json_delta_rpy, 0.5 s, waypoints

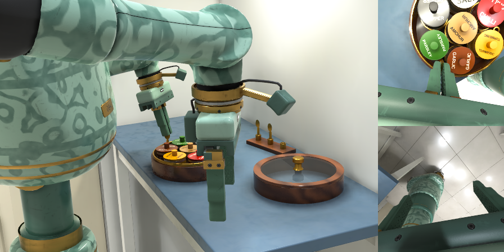R 385 -278 224, 0 0 -100, 0 -100 0, 110. L 154 436 86, 25 -5 -97, -24 -97 -1, 4. Base. Camera 478 -1024 550, -17 94 -29, 99 16 -5

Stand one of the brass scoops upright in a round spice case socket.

{"right": {"position": {"x": 0.5, "y": 0.8, "z": -0.2}}, "left": {"position": {"x": 0.2, "y": 0.0, "z": -10.3}, "rotation": {"roll": -0.1, "pitch": 0.0, "yaw": 0.0}, "grip": 0.00}, "base": {"forward": 0.0, "left": -0.1, "turn_left": 0.0}}
